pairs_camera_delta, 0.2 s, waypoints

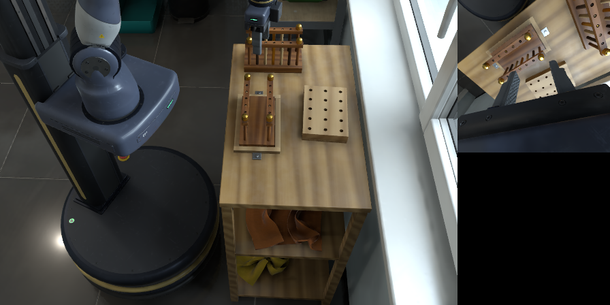R 80 -275 1139, 4 60 80, 34 -76 55, 52. Base. Camera 992, -4 -60 -80

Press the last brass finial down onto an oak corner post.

position x=-29 y=-11 z=-23 rotation rx=+0.0 ry=-0.4 rz=+0.1 grip=+28 | base forward=+0 left=+0 turn_left=+0.0
